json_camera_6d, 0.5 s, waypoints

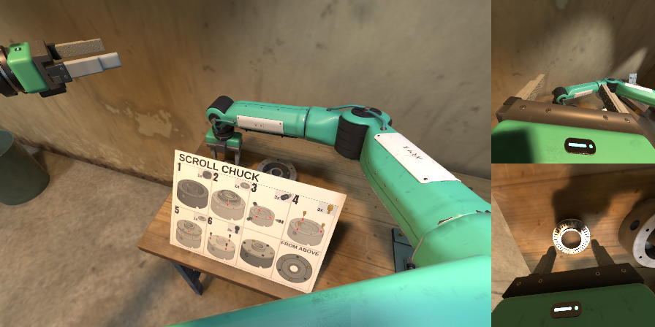R -70 -16 826, -1 65 76, 97 18 -15, 71. L -247 -193 399, 80 -41 44, 60 51 -61, 110. Base. Camera 690, 0 -64 -77
{"right": {"position": [-0.070, -0.016, 0.826], "rotation": [0.232, -0.740, 0.632, 0.973, 0.181, -0.146], "gripper": 0.071}, "left": {"position": [-0.247, -0.193, 0.399], "rotation": [-0.026, -0.753, -0.658, 0.603, 0.513, -0.611], "gripper": 0.110}, "base": [0.000, 0.000, 0.000]}

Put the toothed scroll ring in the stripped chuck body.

{"right": {"position": [-0.076, -0.013, 0.833], "rotation": [0.232, -0.739, 0.632, 0.973, 0.180, -0.147], "gripper": 0.080}, "left": {"position": [-0.247, -0.193, 0.399], "rotation": [-0.025, -0.752, -0.658, 0.603, 0.514, -0.610], "gripper": 0.110}, "base": [0.000, 0.000, 0.000]}
